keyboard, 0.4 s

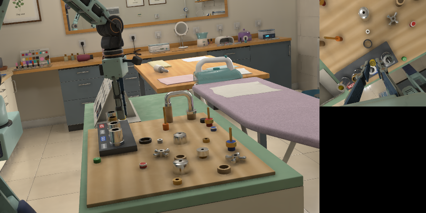R -159 311 1232, 1 100 0, -13 0 -99, 22. Base. Camera 436, -2 24 97, 99 10 0

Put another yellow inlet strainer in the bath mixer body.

> a29 f5 w19 x8
